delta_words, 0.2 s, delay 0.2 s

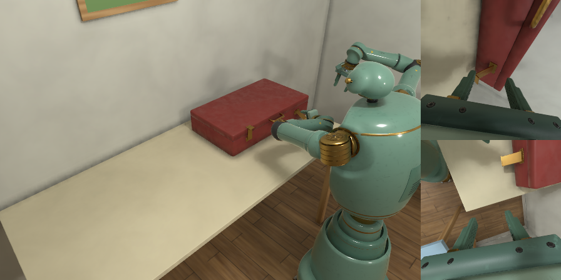R 674 779 1573, -13 98 15, -64 -20 74, 55. L 482 930 1512, -23 36 91, -26 -92 30, 58. Base. Camera 1037, -2 57 82, 100 4 0

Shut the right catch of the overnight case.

R right 22 up 2 away 9 tipnear 3 tipright 3 open 3 L right 25 down 15 away 28 tipaway 1 cw 2 tipright 1 B500500500
